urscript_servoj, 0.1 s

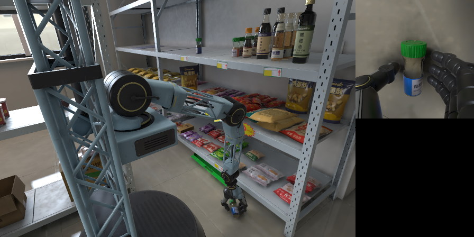R joints 2 107 9 68 78 -13 -48, 643 26 30, 12 -8 -99, 81 -57 15, 61, tips 0 -43 176, 30 41 178, 0 41 178, -30 41 179. Torso joints 301. Camera -119 -639 1119, 45 79 -40, 85 -52 -7
servoj([0.0367, 1.8673, 0.1539, 1.1903, 1.3568, -0.2252, -0.8424])
rq_move(153)
set_thumb([0.000, -0.043, 0.176])
set_index([0.030, 0.041, 0.178])
set_middle([0.000, 0.041, 0.178])
set_ring([-0.030, 0.041, 0.179])
set_torso([0.301])

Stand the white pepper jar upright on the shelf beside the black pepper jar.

servoj([0.0285, 1.8731, 0.1497, 1.1809, 1.3609, -0.2290, -0.8476])
rq_move(184)
set_thumb([0.000, -0.038, 0.176])
set_index([0.030, 0.036, 0.178])
set_middle([0.000, 0.036, 0.178])
set_ring([-0.030, 0.035, 0.179])
